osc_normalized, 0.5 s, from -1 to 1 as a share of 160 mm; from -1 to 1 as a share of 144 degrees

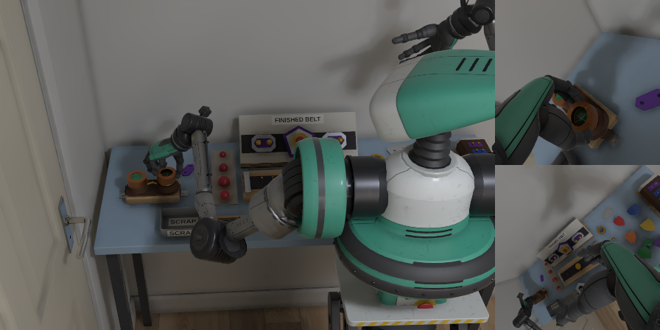R 441 -44 465, 10 91 -40, 57 -38 -73, 96, tips 15 -12 123, 21 106 124, 4 106 125, -13 107 122, -28 104 102. L 465 545 82, 0 1 -100, -36 -93 -1, 48, tips 15 -15 124, 24 -77 125, 6 -78 125, -10 -43 56, -22 -42 51. Base. Camera -868 374 1171, 78 -3 -63, -4 -100 0

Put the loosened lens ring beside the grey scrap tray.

[0.000, 0.000, 0.000, 0.000, 0.000, 0.000, -1.00, 0.000, 0.000, 0.000, 0.000, 0.000, 0.000, 0.000, 0.000, 0.000, 0.000, 0.000, 0.000, 0.000, 0.000, 0.000, -0.030, 0.018, 0.102, 0.000, 0.000, -0.007, 0.31, -0.008, 0.010, 0.001, -0.004, -0.007, 0.000, 0.000, 0.000, 0.000, 0.000, 0.000, 0.000, 0.000, 0.000, 0.000, 0.000, 0.000, 0.000]
